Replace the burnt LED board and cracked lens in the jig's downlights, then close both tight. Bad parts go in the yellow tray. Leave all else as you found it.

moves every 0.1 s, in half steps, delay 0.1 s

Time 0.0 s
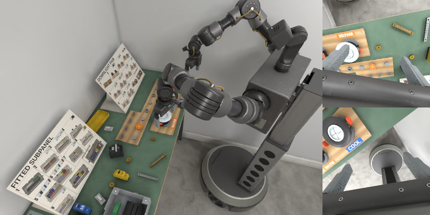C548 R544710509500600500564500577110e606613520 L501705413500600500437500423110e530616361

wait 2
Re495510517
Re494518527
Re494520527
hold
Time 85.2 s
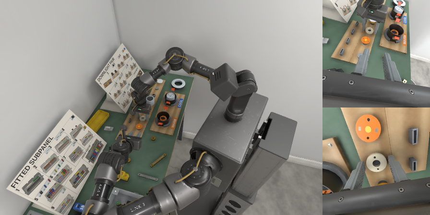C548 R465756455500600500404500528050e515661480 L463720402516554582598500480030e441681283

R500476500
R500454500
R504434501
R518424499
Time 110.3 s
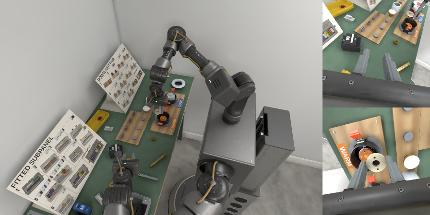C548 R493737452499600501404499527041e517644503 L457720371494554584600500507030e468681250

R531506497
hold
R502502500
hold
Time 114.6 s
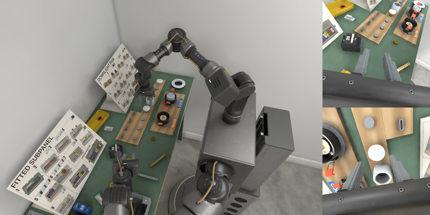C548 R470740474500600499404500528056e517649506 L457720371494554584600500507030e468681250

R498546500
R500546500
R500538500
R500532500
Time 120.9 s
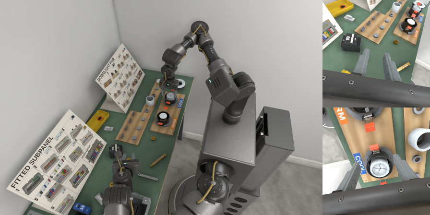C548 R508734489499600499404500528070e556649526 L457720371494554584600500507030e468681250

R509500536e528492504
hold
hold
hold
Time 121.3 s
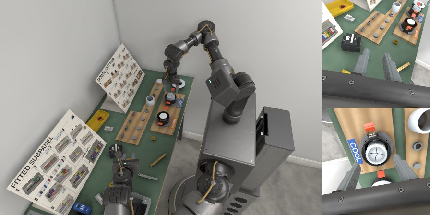C548 R510734495499600500404500527070e559648527 L457720371494554584600500507030e468681250

hold
R500520500
R500538502
R500544502
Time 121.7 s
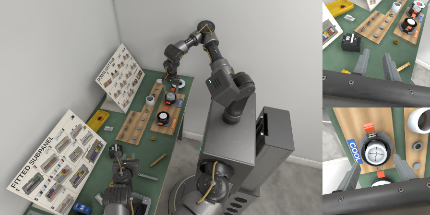C548 R510737495500600500404500528070e558650527 L457720371494554584600500507030e468681250

R500540502500502500500
R502534500
R502528500
R502516500
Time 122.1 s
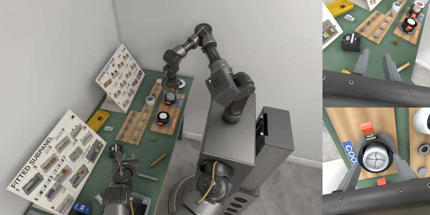C548 R510745495500600500404500528070e556654528 L457720371494554584600500507030e468681250

R500506500
hold
R500500498500500500460
R500500500500500500460
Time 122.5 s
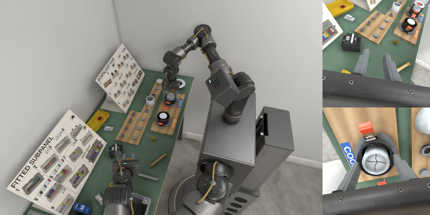C548 R510746495500600500404500528070e556655528 L457720371494554584600500507030e468681250

R500500500500500500460
R500500500500500500460
R500500500500500500490
R500500500500500500490
R500500500500500500490
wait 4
R500500500500454500500
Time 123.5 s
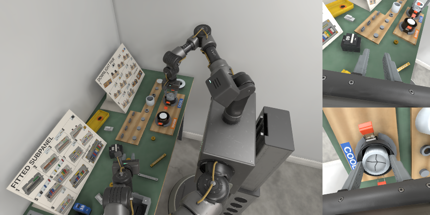C548 R510746495500600500404500528056e556655528 L457720371494554584600500507030e468681250

R500500500500410500500e498494498
R500500500500386500500
R500500500500384500500
R500500500500386500500
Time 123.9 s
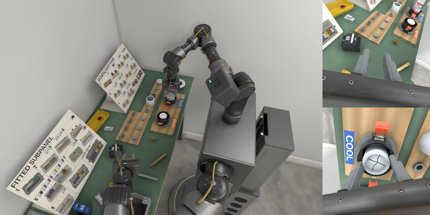C548 R510746495500600500405500470056e556654528 L457720371494554584600500507030e468681250

R500500500500386500500e498494498
R502500500500386500500
R502500500500386500500
R502500500500386500500
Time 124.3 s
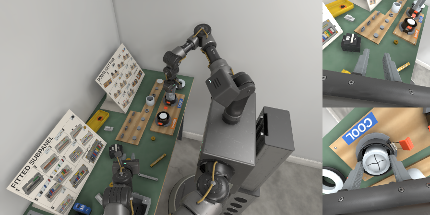C548 R510746495500600500456500410056e556654527 L457720371494554584600500507030e468681250

R502500500500386500500e498494498
R502500500502384500500
R500500500502384500500
R500500500500384498500
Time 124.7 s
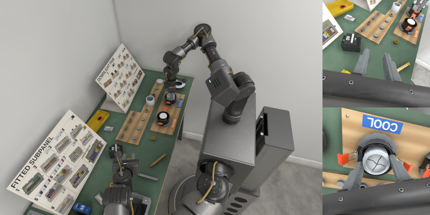C548 R510746495499600500534500406056e556653527 L457720371494554584600500507030e468681250

R500500502500386498500e498498500
R500500502500386500500
R500500500500384500500e500496500
R500500500500384500500
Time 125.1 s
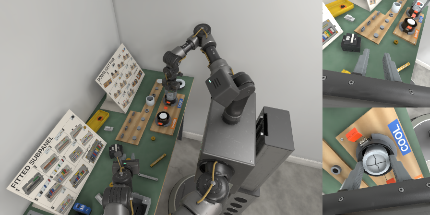C548 R510746495500600500591500459056e556653527 L457720371494554584600500507030e468681250

R500500500500384500500e498492498
R500500500500386500500
R500500500500394500500
R500500500500430500500
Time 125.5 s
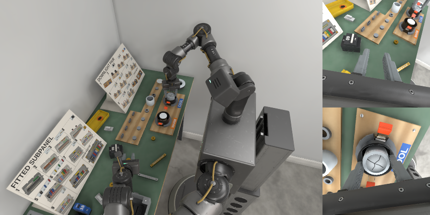C548 R510746495500600500593500537056e555653527 L457720371494554584600500507030e468681250

hold
hold
R500500500500500500500
hold
R500500500500500500510
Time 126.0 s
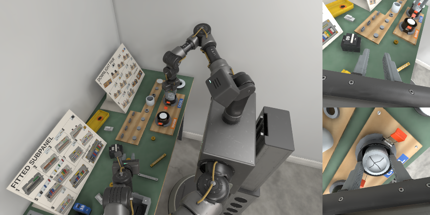C548 R510746495500600500583500556056e556653527 L457720371494554584600500507030e468681250

R500500500500500500508
hold
hold
R500500500500524500500
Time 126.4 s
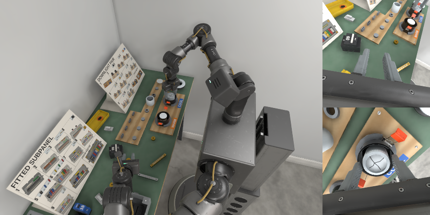C548 R510746495500600500583500556064e555653527 L457720371494554584600500507030e468681250

R500500500500568500500e502496500
R500500500500604500500
R500498500500616500500
R500498500500620500500e500500500
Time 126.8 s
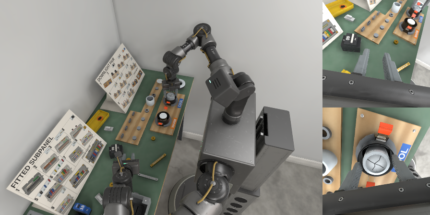C548 R510746495500600500600500498064e556653527 L457720371494554584600500507030e468681250

R500500500500620502500
R500500500500618502500
R502500500500620500500e502500500
R500500500500620498500
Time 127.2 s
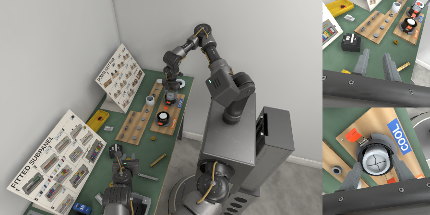C548 R510746495500600500565500424064e556653527 L457720371494554584600500507030e468681250

R500500500500618500500
R500500500500618500500
R502500500500620500500e502496500
R500500500500620500500
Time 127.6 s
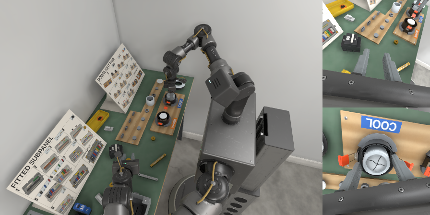C548 R510746495500600500488500401064e556654527 L457720371494554584600500507030e468681250

R498498500502620500500
R500500500500620500500
R500500500500618500500e500500500
R500500500500618500500
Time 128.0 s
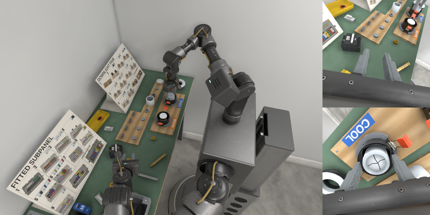C548 R510746495500600500418500442064e556654528 L457720371494554584600500507030e468681250

R500500500500620500500
R500500498500620500500e500500500
R500500500500618500500
R500500500500618500500
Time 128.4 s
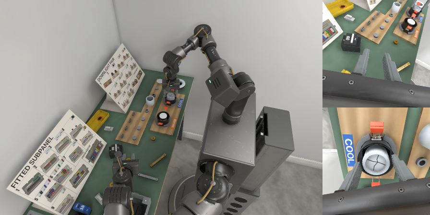C548 R510746495500600500402500522064e556654527 L457720371494554584600500507030e468681250

R500500500500620500500e498500500
R500500500500620500500
R500498500500618500500
R502500500500618500500e502500500
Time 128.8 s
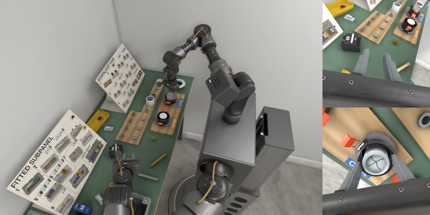C548 R510746495500600500450500587064e556655528 L457720371494554584600500507030e468681250

R502500500500620500500
R500500500500620500500
R500500498500618500500e498498500
R500500500500594500500
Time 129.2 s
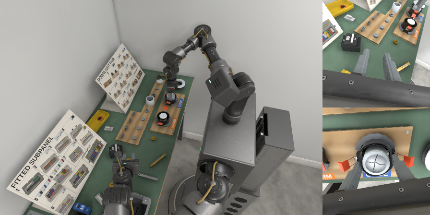C548 R510746495500600500532499595064e556655528 L457720371494554584600500507030e468681250

R500500500500550500500
hold
hold
hold
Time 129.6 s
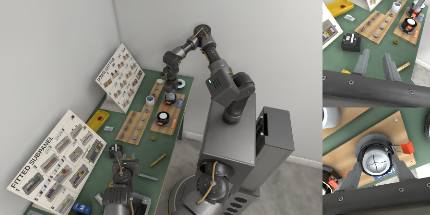C548 R510746495500600500552499586064e556655528 L457720371494554584600500507030e468681250

R500498500500500500460
R500498500500500500460
R500500500500500500460
R500500500500500500460
R500500500500500500490
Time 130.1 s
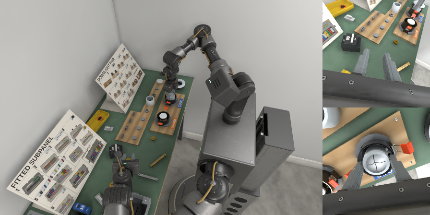C548 R510746495500600500552499586056e556655528 L457720371494554584600500507030e468681250

R500500500500500500490
R500500500500474500490
R500500500500430500500
R500500500500396500500
R500500500500384500500e500496500
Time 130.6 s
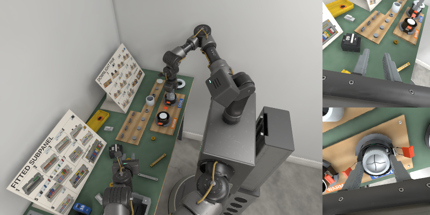C548 R510746495500600500523500597056e556655528 L457720371494554584600500507030e468681250

R500500500500382500500
R500500500500382500500
R500500500500380500500e498500498
R500500500500382500500
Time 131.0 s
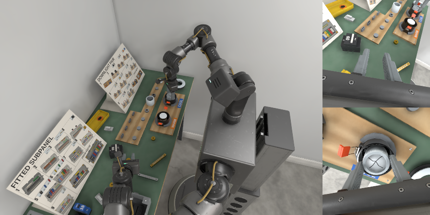C548 R510746495500600500444500583056e556655528 L457720371494554584600500507030e468681250

R500500500500380500500e500494498
R500500500500382500500
R500500500500380500500
R500500500500380500500e500498500
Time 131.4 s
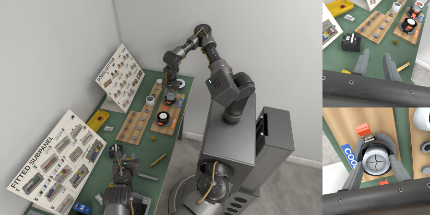C548 R510746495500600500401500514056e556654528 L457720371494554584600500507030e468681250

R500500500500382500500
R500500500500380500500
R500500500500380500500e498496498
R500500500500380500500
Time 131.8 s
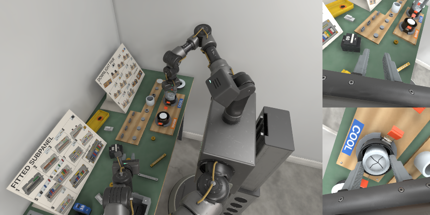C548 R510745495500600500423500436056e556654527 L457720371494554584600500507030e468681250

R500500500500382500500
R500500500500382500500e500496500
R500500500500382500500
R500500500500382500500
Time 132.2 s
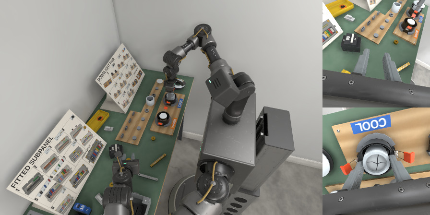C548 R510745495500600500496500400056e556653527 L457719371494554584600500507030e468681250

R500500500500380500500
R500500500500380500500e500498500
R500500500500380500500
R500500500500380500500e498494498
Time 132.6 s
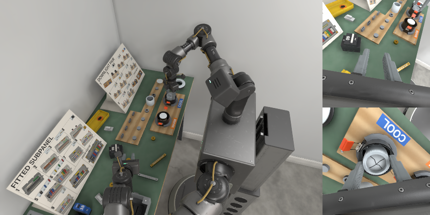C548 R510745495500600500571500430056e556653527 L457720371494554584600500507030e468681250

R500500500500380500500
R500500500500382500500
R500500500500380500500e500496500
R500500500500380500500
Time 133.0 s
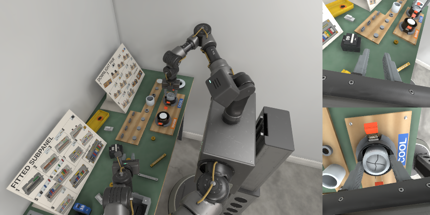C548 R510745495500600500600500506056e556653527 L457720371494554584600500507030e468681250

R500500500500408500500
R500500500500450500500
hold
hold
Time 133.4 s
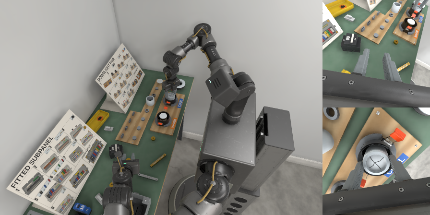C548 R510745495500600500583500556056e556653527 L457720371494554584600500507030e468681250

hold
R500500500500500500510
R500500500500500500508
hold
hold
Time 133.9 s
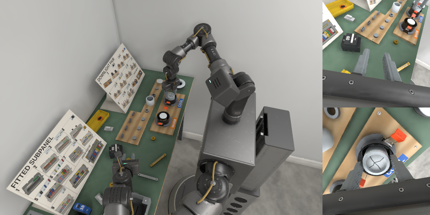C548 R510745495500600500583500556066e556653527 L457720371494554584600500507030e468681250

R500500500500526500500
R500500500500570500500e500496500
R500500500500602500500
R500500500500616502500
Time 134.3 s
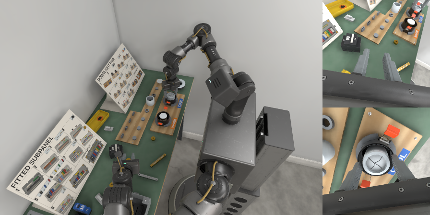C548 R510745495500600500598500518064e556652527 L457720371494554584600500507030e468681250

R500500500500618502500e502498498
R500500500500618500500
R500498500500618500500
R500500498500620500500
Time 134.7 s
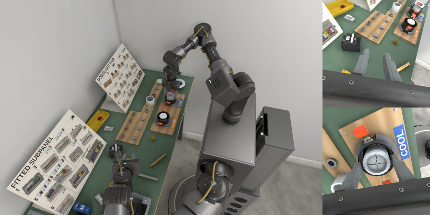C548 R510745495500600500580500440064e556653527 L457720371494554584600500507030e468681250

R500500500500618500500
R502500500500618500500e500500500
R502500500500618500500
R500500498500620500500
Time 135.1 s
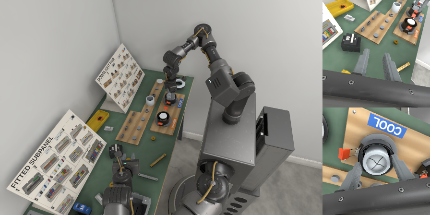C548 R510745495500600500508500400064e556653527 L457720371494554584600500507030e468681250

R500500500500618500500e500500500
R500500500500618500500
R500500500500618500500
R500500500500618500500e500500500
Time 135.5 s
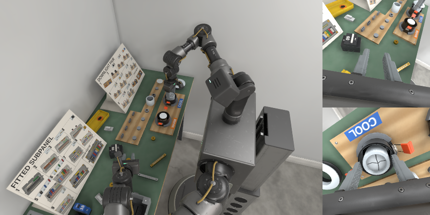C548 R510745495500600500432500427064e556654528 L457720371494554584600500507030e468681250

R500500500500618500500
R500498500500620500500
R500500498500620500500e498500500
R500500500500620500500
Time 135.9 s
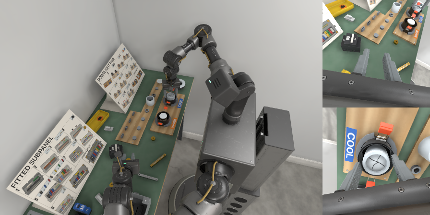C548 R510745495500600500400500502064e556654528 L457720371494554584600500507030e468681250

R500500500500618500500
R500500500500620500500e500500500
R500500500500618500500
R500500500500618500500
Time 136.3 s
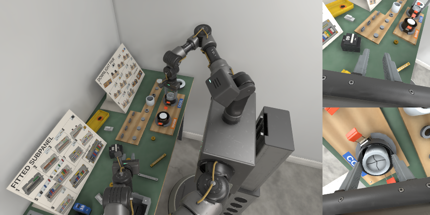C548 R510745495500600500434499575064e556654528 L457720371494554584600500507030e468681250

R500500500500618500500e498502500
R500500500500618500500
R500500500500618500500e500496500
R500500500500620500500
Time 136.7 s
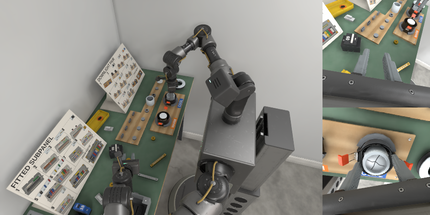C548 R510746495500600501511499599064e556655528 L457720371494554584600500507030e468681250

R500498500500596500500
R500498500500550500500
hold
hold
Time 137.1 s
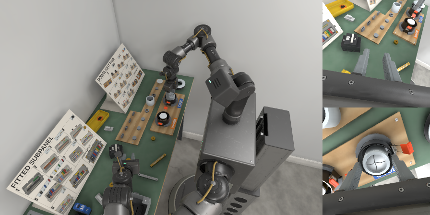C548 R510745495500600501551499586064e556655528 L457720371494554584600500507030e468681250

hold
R500500498500500500460
R502500500500500500460
R502500500500500500460
R500500500500500500460
R500500500500500500490
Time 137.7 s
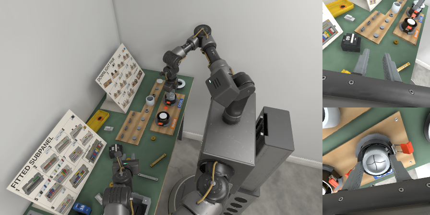C548 R510745495500600501551499586055e556655528 L457720371494554584600500507030e468681250

R500500500500500500490
R500500500500476500490
R500500500500432500500e502494500
R500500500500396500500
R500500500500384500500
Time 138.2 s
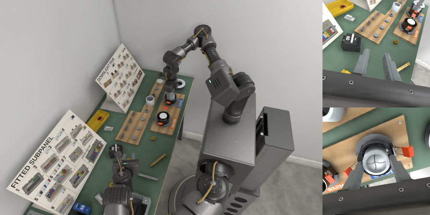C548 R510745495500600500523500597055e556654528 L457720371494554584600500507030e468681250

R500500500500382500500e502498500
R500500500500382500500
R500500500500380500500
R500500500500380498500e498496500
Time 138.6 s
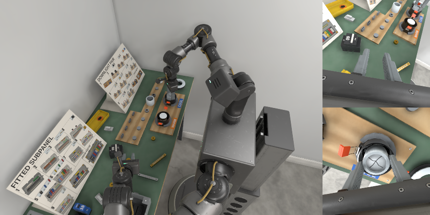C548 R510745495500600500444499583055e556655528 L457720371494554584600500507030e468681250

R500500500500382500500
R500500500500382500500
R500500500500380500500e500496500
R500500500500380500500
